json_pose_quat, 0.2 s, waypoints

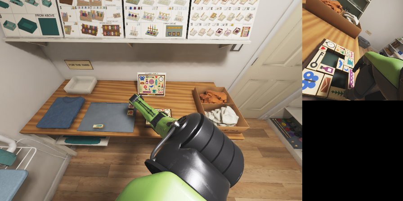R 388 -425 80, -5 1 -100, -94 -34 4, 35, tips 15 12 124, 15 82 125, 6 43 74, -10 40 66. Base. Head -52 49. Camera 99 -62 828, 41 -52 -75, -78 -62 0
{"arm": {"position": [0.388, -0.425, 0.080], "rotation": [0.008, 0.819, -0.574, -0.024], "gripper": 0.035, "thumb": [0.015, 0.012, 0.124], "index": [0.015, 0.082, 0.125], "middle": [0.006, 0.043, 0.074], "ring": [-0.010, 0.040, 0.066]}, "base": [0.000, 0.000, 0.000], "head": [-0.901, 0.851]}

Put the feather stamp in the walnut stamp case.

{"arm": {"position": [0.400, -0.403, 0.080], "rotation": [0.012, 0.790, -0.612, -0.040], "gripper": 0.036, "ring": [-0.010, 0.040, 0.065]}, "head": [-0.898, 0.851]}
